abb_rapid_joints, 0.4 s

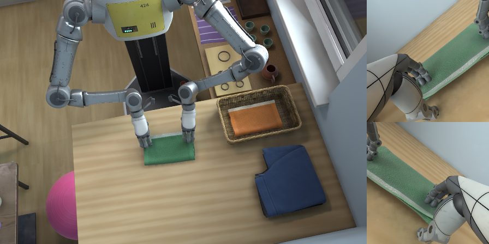R joints 35 37 -87 114 -10 -79 99, 501 -71 21, 14 3 -99, 99 2 14, 55, tips 13 16 134, 25 87 135, 6 88 135, -12 85 131. L joints 55 47 -110 115 -10 -68 117, 513 124 21, 15 -4 -99, -98 13 -15, 55, tips 13 -16 134, 25 -87 135, 6 -88 135, -11 -86 131. Torso joints 823. Base. Camera 1072 62 1534, -38 4 -92, 18 98 -4
T_ROB_R: MoveAbsJ [35.3,37.0,-86.7,113.8,-9.7,-79.5,98.9], vmax, fine, tool0;
T_ROB_R: g_MoveTo 55.0;
T_ROB_R: Set_thumb [13.0,16.1,133.6];
T_ROB_R: Set_index [24.7,86.9,135.0];
T_ROB_R: Set_middle [6.4,87.9,134.6];
T_ROB_R: Set_ring [-11.6,85.4,131.1];
T_ROB_L: MoveAbsJ [54.7,47.3,-110.4,115.4,-9.9,-67.7,117.4], vmax, fine, tool0;
T_ROB_L: g_MoveTo 55.4;
T_ROB_L: Set_thumb [12.9,-15.8,133.6];
T_ROB_L: Set_index [24.9,-87.0,135.2];
T_ROB_L: Set_middle [6.5,-87.9,134.6];
T_ROB_L: Set_ring [-11.3,-85.6,131.5];
Set_torso [822.8];
Set_base [0.0,0.0,0.0];

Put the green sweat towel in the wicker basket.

T_ROB_R: MoveAbsJ [35.5,36.9,-86.5,113.0,-9.6,-78.8,98.9], vmax, fine, tool0;
T_ROB_R: g_MoveTo 32.6;
T_ROB_R: Set_thumb [14.0,26.0,133.1];
T_ROB_R: Set_index [24.2,79.0,135.6];
T_ROB_R: Set_middle [6.3,82.1,135.1];
T_ROB_R: Set_ring [-11.6,79.7,131.1];
T_ROB_L: MoveAbsJ [54.9,47.1,-110.1,114.7,-9.4,-67.1,117.1], vmax, fine, tool0;
T_ROB_L: g_MoveTo 45.2;
T_ROB_L: Set_thumb [13.3,-20.3,134.1];
T_ROB_L: Set_index [24.8,-81.4,135.7];
T_ROB_L: Set_middle [6.5,-82.7,134.7];
T_ROB_L: Set_ring [-11.3,-81.7,131.5];
Set_base [0.1,0.0,0.0];
